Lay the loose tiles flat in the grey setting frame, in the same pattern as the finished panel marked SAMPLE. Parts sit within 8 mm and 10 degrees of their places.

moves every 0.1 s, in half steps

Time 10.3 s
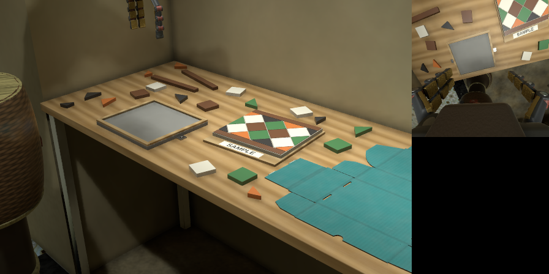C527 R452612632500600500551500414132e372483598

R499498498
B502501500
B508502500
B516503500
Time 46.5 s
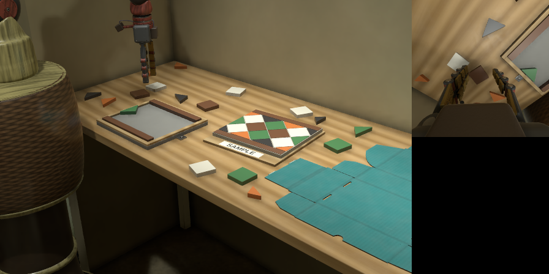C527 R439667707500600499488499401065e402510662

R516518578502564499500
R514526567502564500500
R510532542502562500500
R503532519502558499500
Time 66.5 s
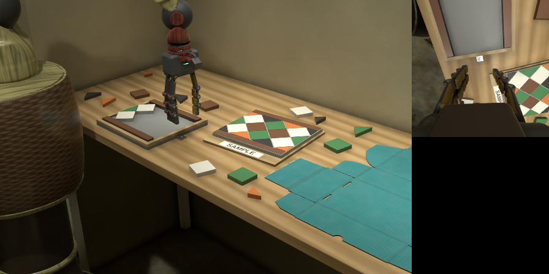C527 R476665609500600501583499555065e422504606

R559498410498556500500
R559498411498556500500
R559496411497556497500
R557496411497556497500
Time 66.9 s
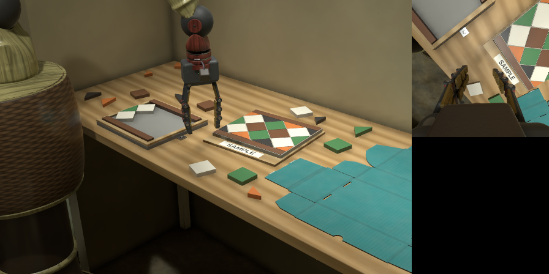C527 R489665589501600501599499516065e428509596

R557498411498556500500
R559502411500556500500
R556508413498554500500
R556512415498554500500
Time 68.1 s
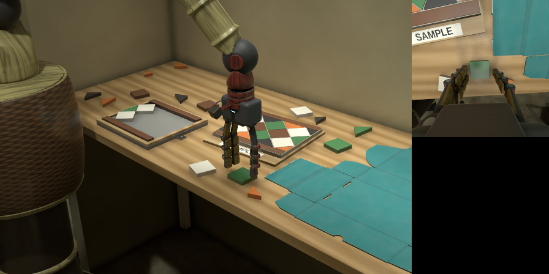C527 R512677554500600500566500425065e444530576

hold
hold
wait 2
R495496503
R495496505
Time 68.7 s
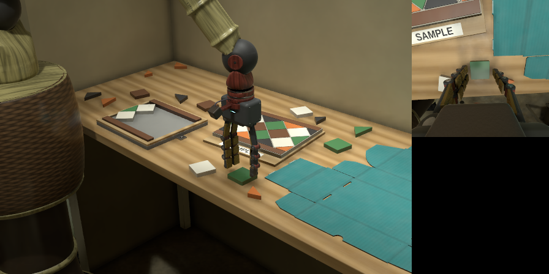C527 R512677554500600500566500425065e444529576

hold
hold
R498496500
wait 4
R498504501500502500500
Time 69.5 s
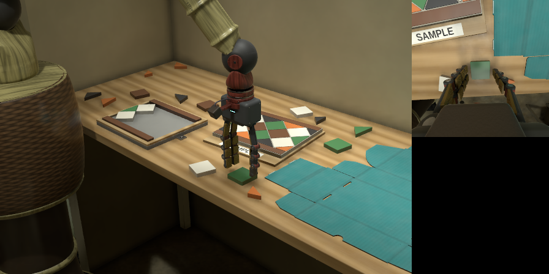C527 R512677554500600500566500425065e443529576

R496510499
R496512499
R498508500500500500481
R498504501
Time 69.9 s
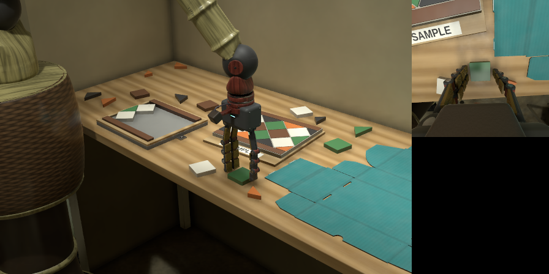C527 R512680554500600500566500425065e445532576

hold
hold
hold
hold
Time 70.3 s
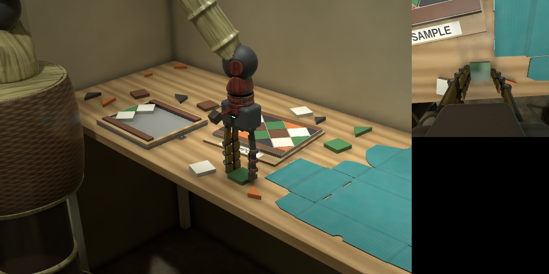C527 R512681554500600500566500425054e445532576

hold
hold
R498488501
R496476501
R490456508
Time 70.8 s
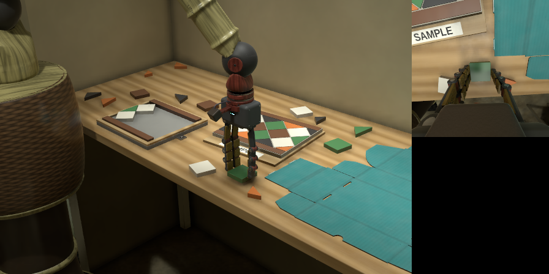C527 R511678554500600500566500425054e444530576

R479442519
R458440543500504500500
R441448564500508500500
R430462577502512500500
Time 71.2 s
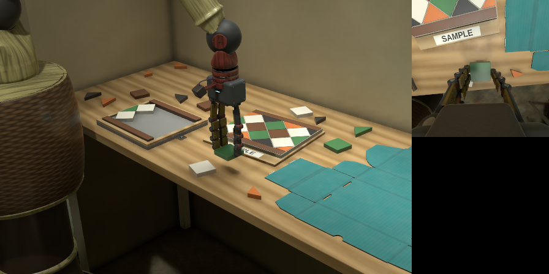C527 R502666565501600499563499422054e436518582

R427476581502516500500
R425488580501520502500
R425492578501520502500
R425494580501520502500
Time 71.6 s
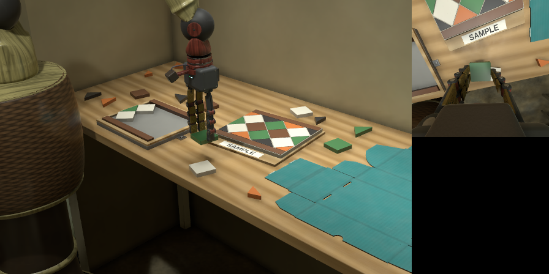C527 R486664583501600499551499414054e428509591

R425496580502522500500
R423498580502522500500
R425498580502522500500
R424498582501520502500
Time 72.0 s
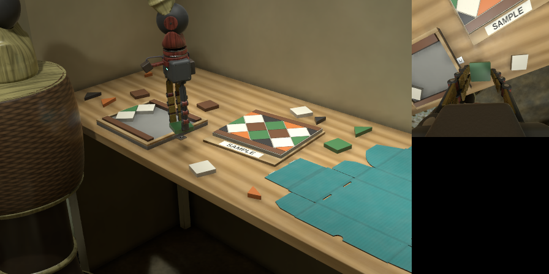C527 R470664600501600499536499407054e420503601

R424498582501520502500
R425498580502522500500
R425498580502522500500
R425502580502520500500
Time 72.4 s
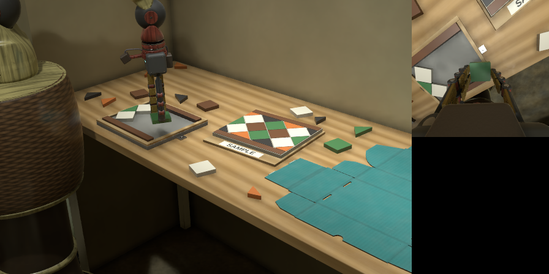C527 R454664618501600499520499402054e412499611

R427506579502520500500
R430512575502522500500
R438518567501522502500
R458526547503520503500
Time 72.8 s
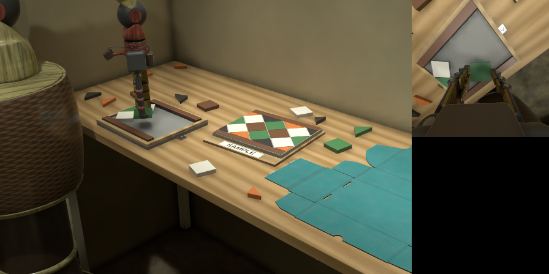C527 R441668634501600499505499400054e407499621

R475530527504518501500
R489524510502512500500
R498512501502506500500
hold
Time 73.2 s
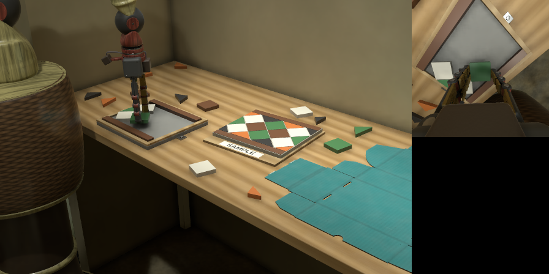C527 R439673636500600500497500400054e410503625

R499500498500502500500
hold
hold
hold
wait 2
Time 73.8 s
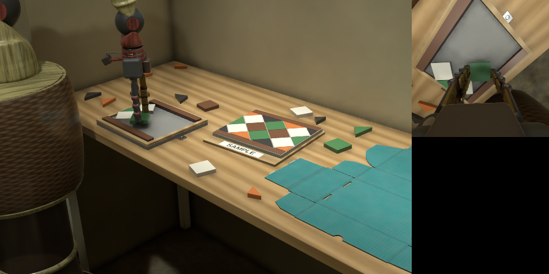C527 R439673636500600500496500400054e410503625

R501498496
hold
hold
hold
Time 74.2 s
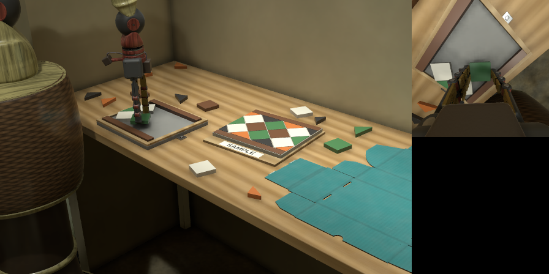C527 R439673636500600500496500400054e411503625

hold
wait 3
R498500500
R498504500500498500500
R499506498
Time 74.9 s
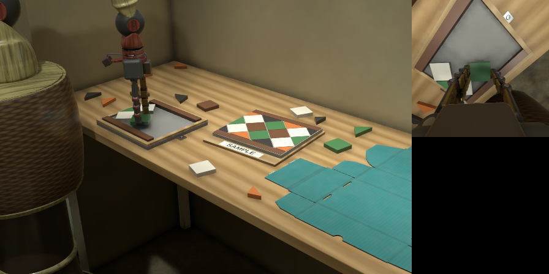C527 R439674636500600500497500400054e411504625

R499506498
R499508498
R498508500
R498506500
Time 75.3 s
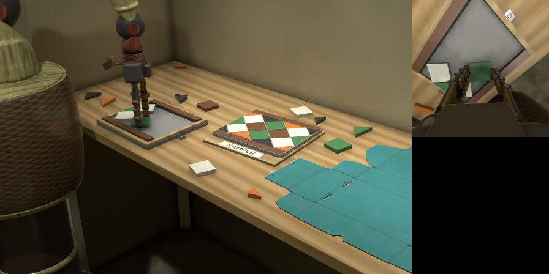C527 R439677636500600500497500400054e413506626

R499504498
hold
hold
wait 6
R500498500500500500510
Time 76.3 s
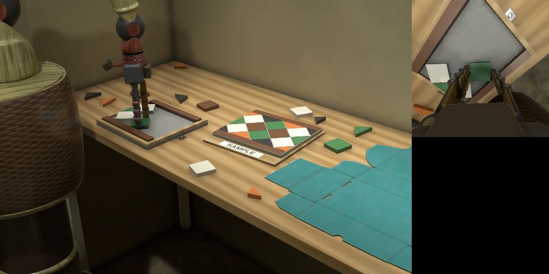C527 R439677636500600500497500400054e413506626

R500498500500500500507
hold
hold
hold
